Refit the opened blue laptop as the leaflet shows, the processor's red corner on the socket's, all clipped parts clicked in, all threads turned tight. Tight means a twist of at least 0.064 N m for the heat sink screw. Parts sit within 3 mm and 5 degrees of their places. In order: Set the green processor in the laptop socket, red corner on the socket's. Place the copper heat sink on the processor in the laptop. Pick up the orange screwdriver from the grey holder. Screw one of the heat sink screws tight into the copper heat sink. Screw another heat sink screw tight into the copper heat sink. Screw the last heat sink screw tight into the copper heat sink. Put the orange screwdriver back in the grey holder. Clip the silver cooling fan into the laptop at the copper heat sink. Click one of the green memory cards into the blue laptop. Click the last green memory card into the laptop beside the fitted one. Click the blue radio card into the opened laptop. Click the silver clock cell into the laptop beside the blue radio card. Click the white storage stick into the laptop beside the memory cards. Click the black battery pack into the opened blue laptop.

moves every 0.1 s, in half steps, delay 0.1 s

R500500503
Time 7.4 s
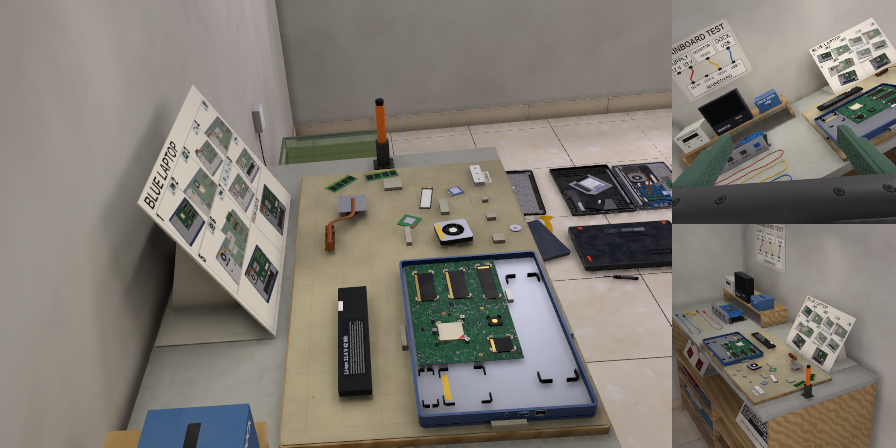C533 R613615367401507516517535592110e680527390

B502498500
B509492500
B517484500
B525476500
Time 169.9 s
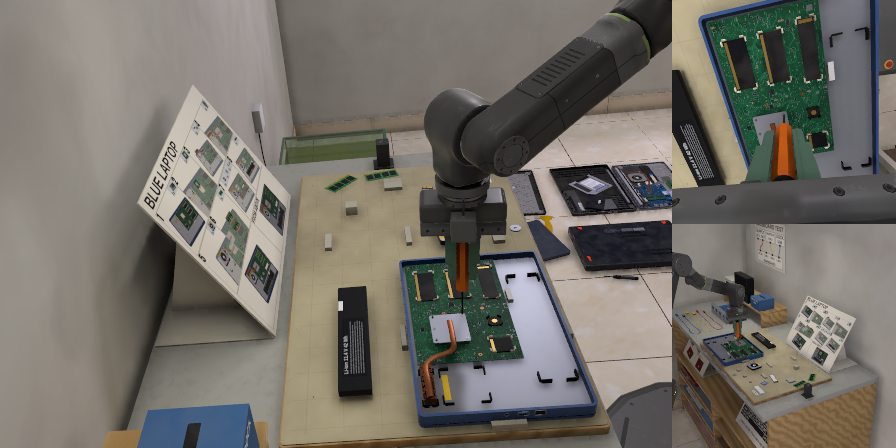C533 R528651440500600500598500479017e605544460

R500504503500614500500
R500504503500614500500
R500504503500614500500
R503504503501614502500
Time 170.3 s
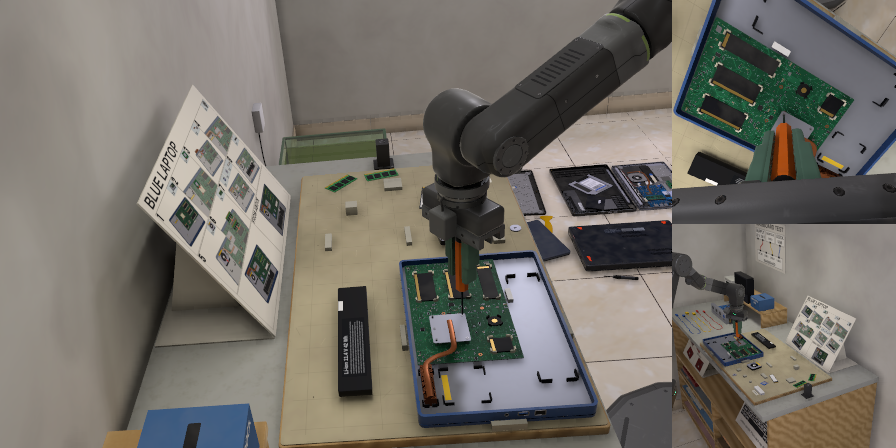C533 R528651440500600500548499412017e605544460

R503504503501614502500
R503504503501614502500
R501504502500614500500
R501504502500614500500
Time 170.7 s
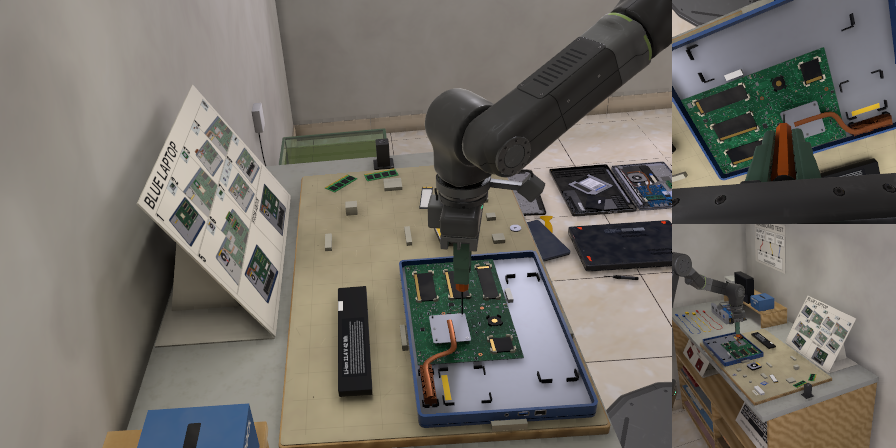C533 R528651440500600500465500406017e605544460

R501504502500614500500
R503504503500614500500
R503504503500614500500
R501504502502606499500
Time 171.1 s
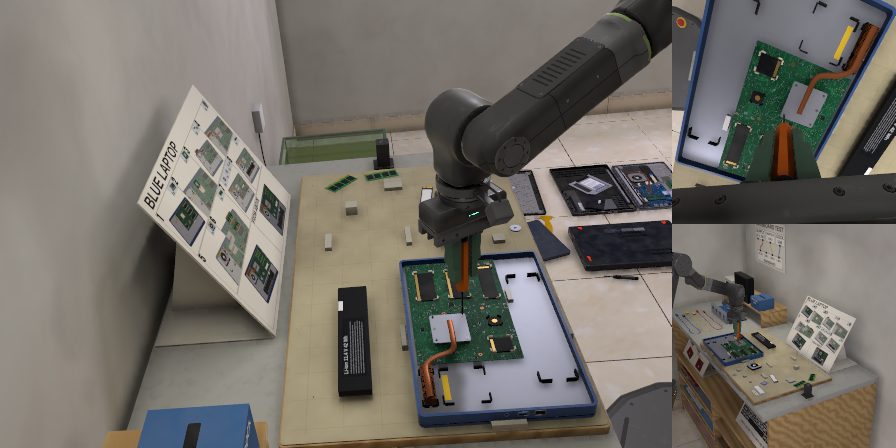C533 R528651440500600499406500465017e605544460

R501504502502566499500
R503504503500524500500
hold
hold
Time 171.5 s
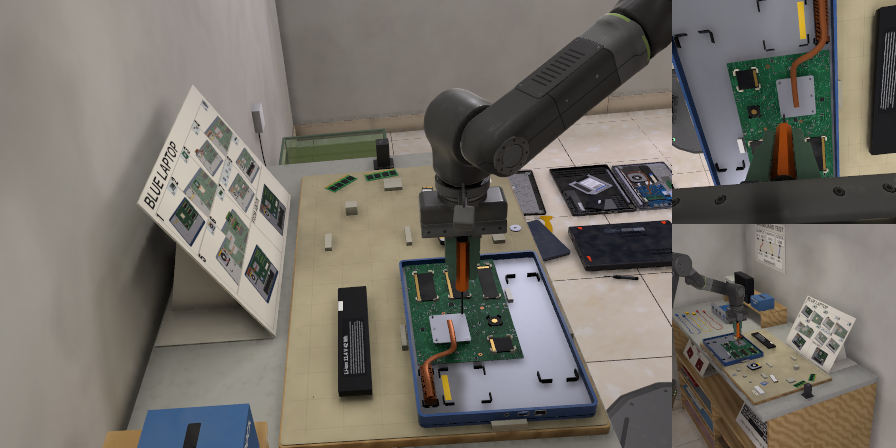C533 R528651440500600499400500504017e605544460

R501498502
R501492502503494500500
R501492502501454502500
R504494502500410500500
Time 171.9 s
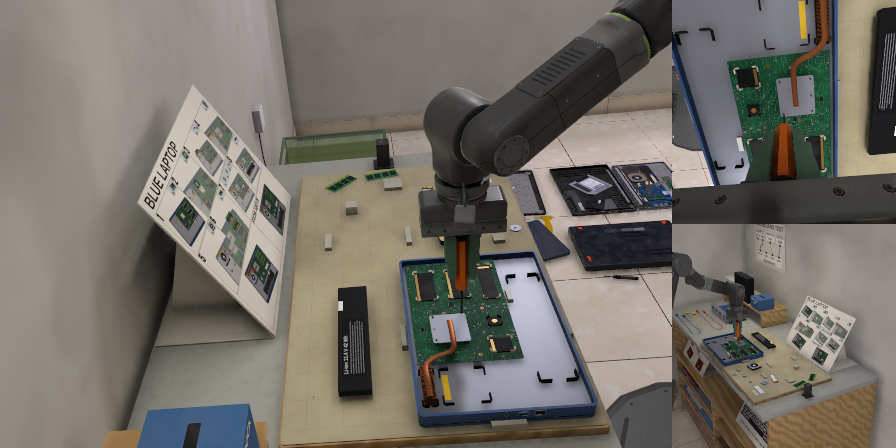C533 R528650440500600500400500497017e605544460

R504498502500392500500
R501498502500390500500
R501498502500388500500
R501498502499388498500
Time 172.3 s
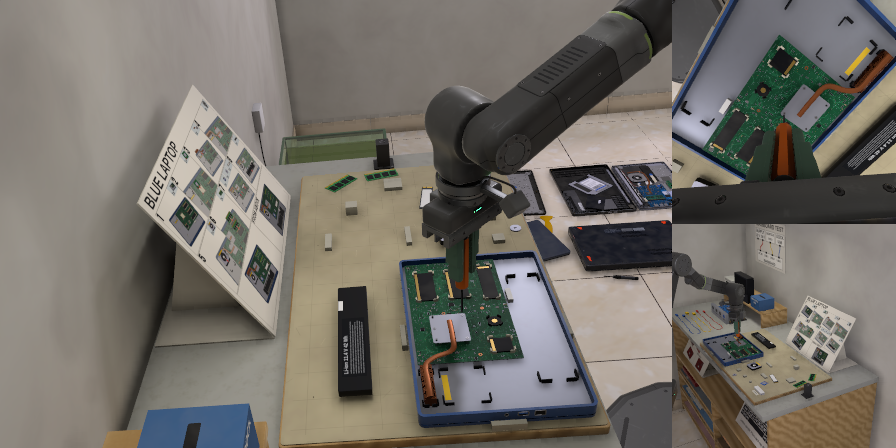C533 R528650441500600500434500425017e606543460

R503498500500390500500
R501498502500388500500
R503498500500388500500
R501498502500388500500
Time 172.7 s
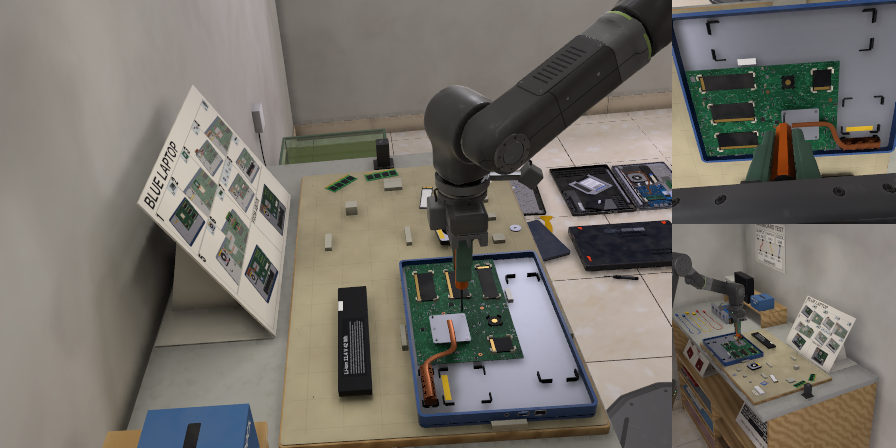C533 R528650441500600500513500401017e605543460

R503498500500388500500
R501498502500388500500
R501498502500388500500
R501498502500390500500
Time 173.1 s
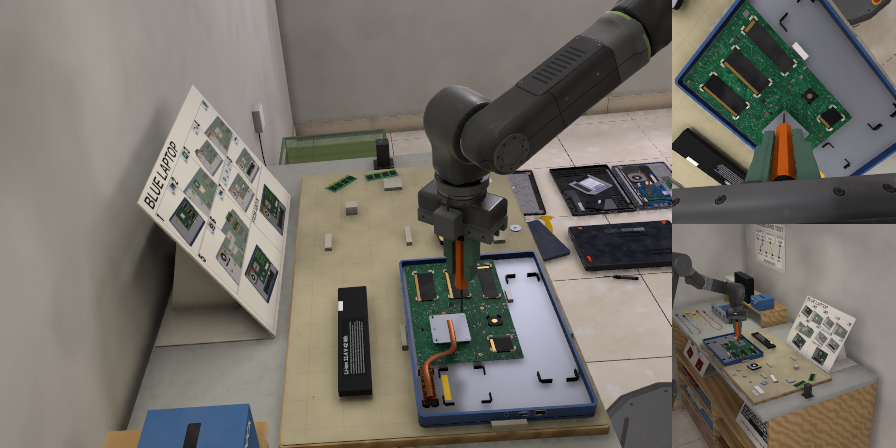C533 R528650441500600500584500445017e605544460

R503498500500390500500
R503498500500388500500
R503498500498388501500
R503498500498388501500
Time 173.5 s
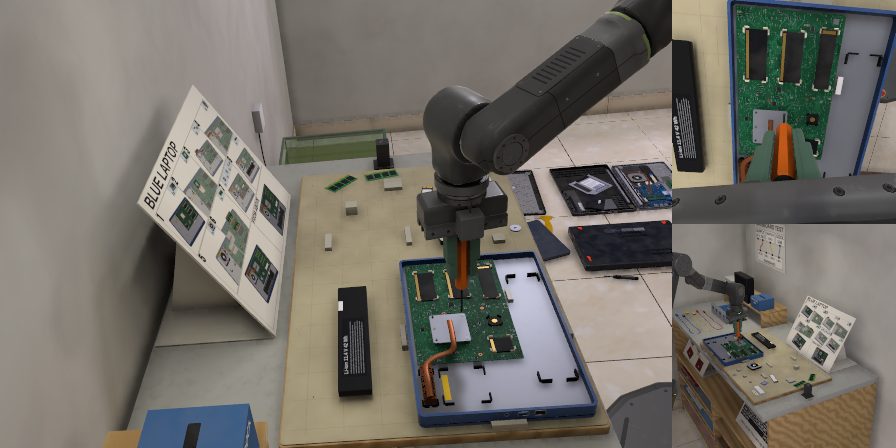C533 R528650440500600500596500527017e605544460

R503498503500388500500
R501498502500388500500
R503498500500388500500
R503500500500396500500
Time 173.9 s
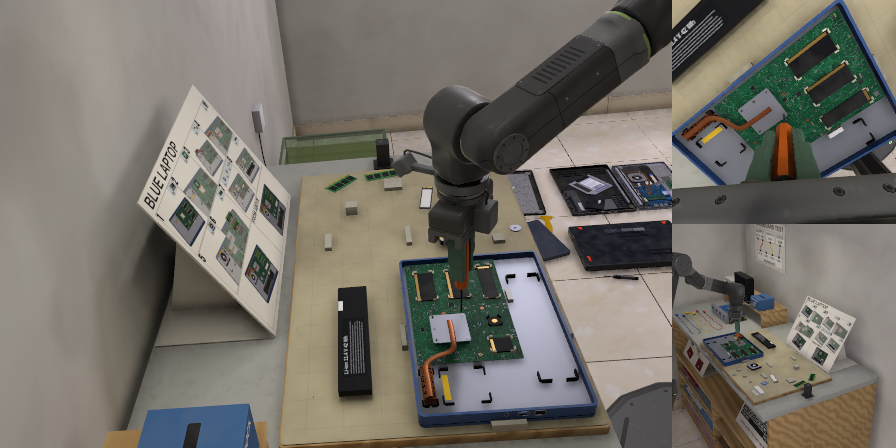C533 R528650440500600500542500591017e605544460

R503504500500436500500
R501508502500486500500
R503506503498544501500
R503504503498590501500
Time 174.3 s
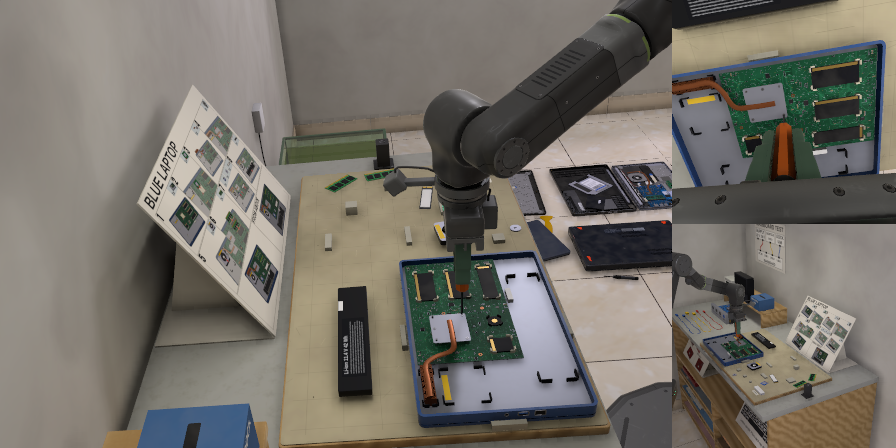C533 R528651440500600500511500599017e605544460

R501504502500610500500
R501504502502614499500
R501504502502614499500
R501504502500614500500
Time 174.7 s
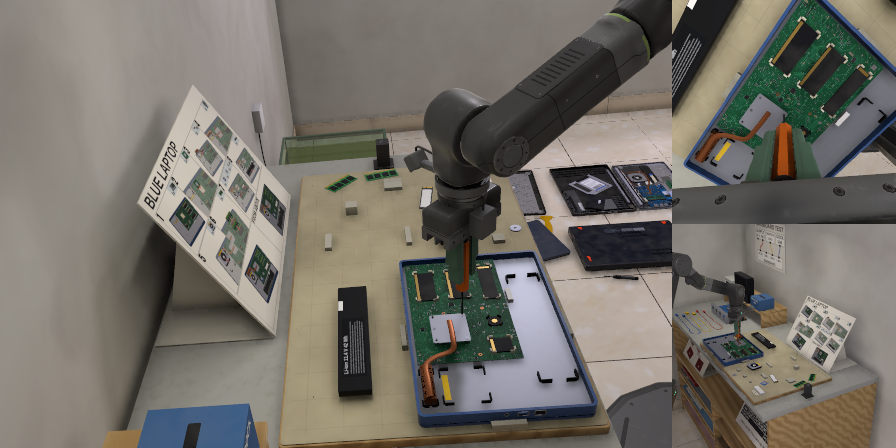C533 R528651440500600500580500560017e605544460

R501504502501614502500
R501504502501614502500
R501504502500614500500
R500504503500614500500
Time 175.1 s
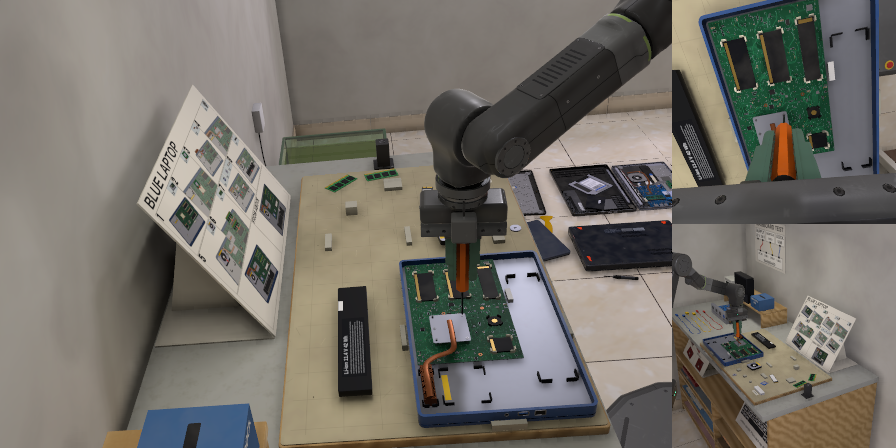C533 R528651440500600500598500479017e605544460

R500504503500614500500
R501504502501614502500
R503504503501614502500
R503504503501614502500
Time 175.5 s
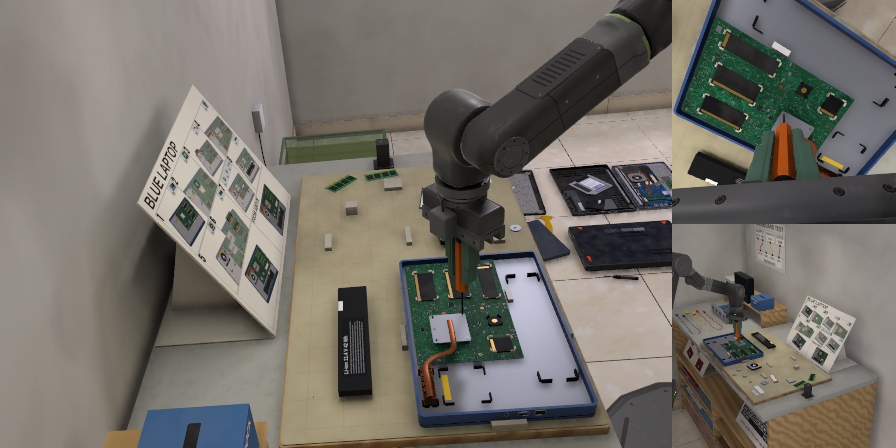C533 R528651440500600500548500412017e605544460

R501504504500614500500
R500504503500614500500
R501504502500614500500
R503504503501614502500
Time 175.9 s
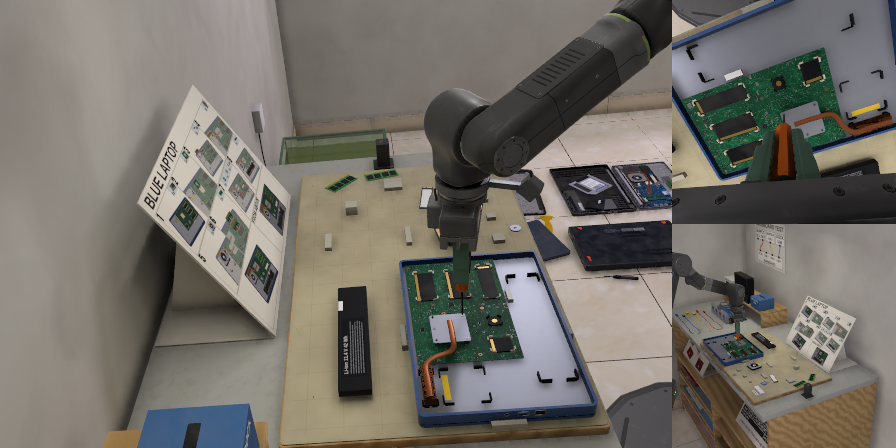C533 R528651440500600500465500406017e605544460

R503504503501614502500
R501504502500614500500
R501504502502614499500
R503504503500606500500
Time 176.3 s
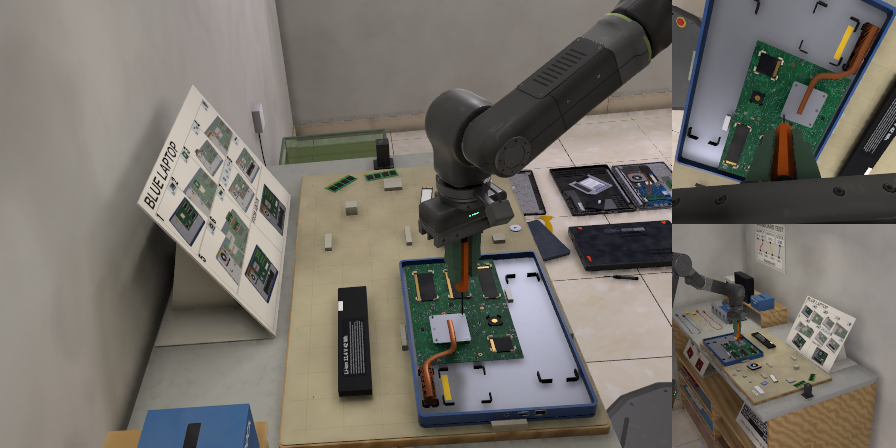C533 R528651440500600500406500465017e605544460

R503504503500566500500
R503504503500524500500
hold
hold
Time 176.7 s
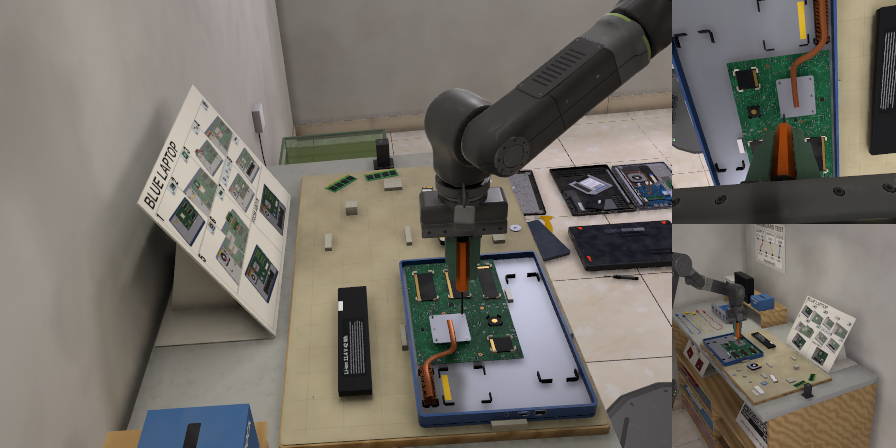C533 R528651440500600499400500504017e605544460

R501498502
R501492502502494499500
R501492502500454500500
R503494503500412500500
R503498503500392500500
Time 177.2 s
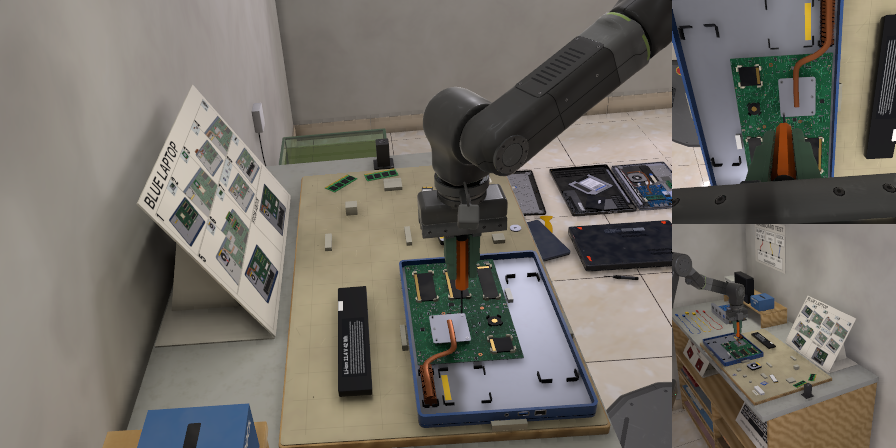C533 R528650440500600500401500488017e605544460

R503498500500388500500
R503498500500388500500
R503498500500390500500
R501498502500390500500
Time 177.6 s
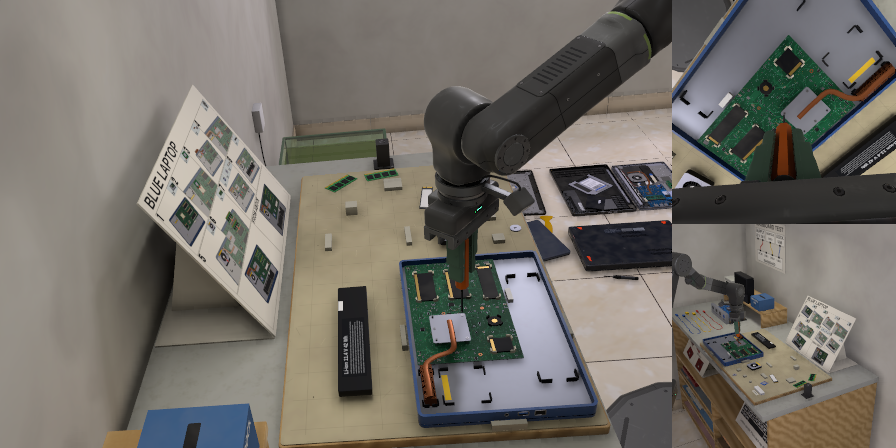C533 R528650441500600500442500418017e605544460

R501498502500388500500
R501498502499388498500
R501498502499388498500
R501498502500388500500
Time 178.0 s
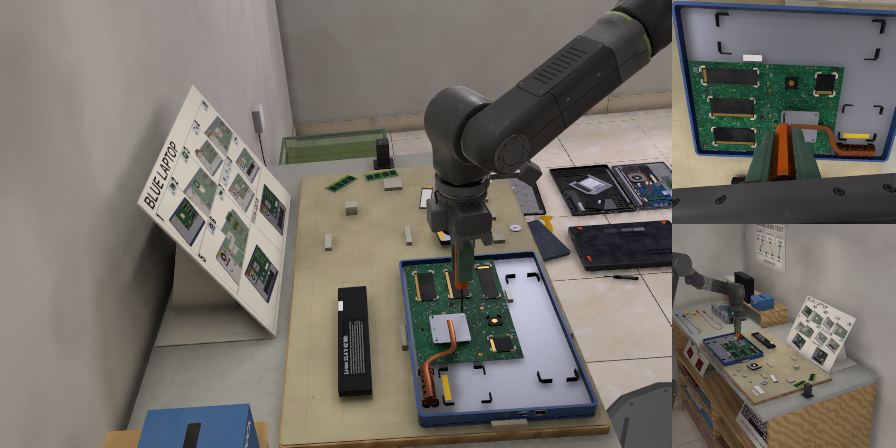C533 R528650441500600500524500403017e605544460

R503498500500388500500
R503498500498388501500
R503498500498388501500
R504498502500388500500
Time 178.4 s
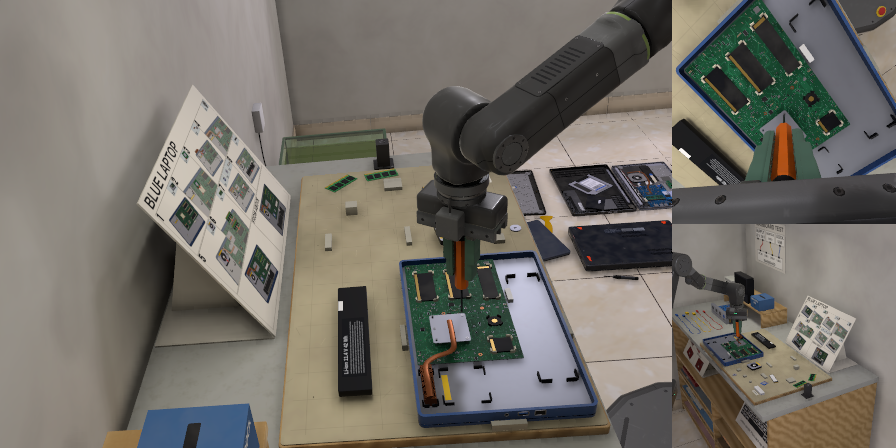C533 R528650440500600500589500454017e605544460

R503498500500388500500
R501498502500390500500
R501498502500390500500
R501498502498388501500
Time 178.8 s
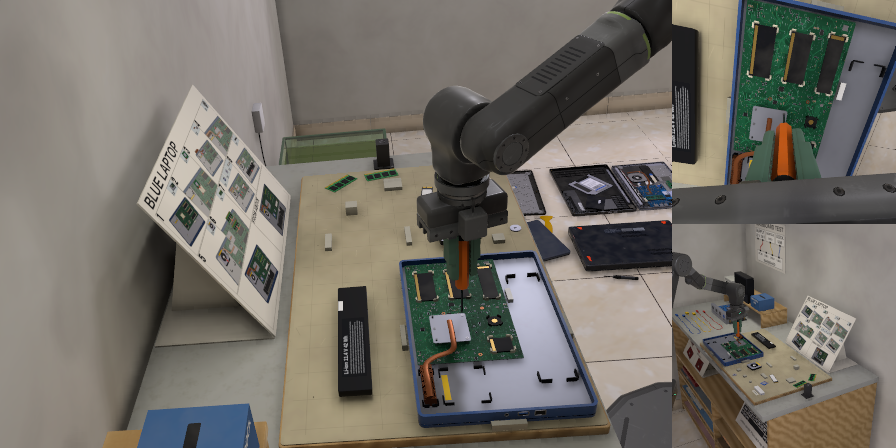C533 R528650440500600500593500537017e605544460

R503498500498388501500
R503498500500388500500
R503500500500396500500
R501506502500436500500
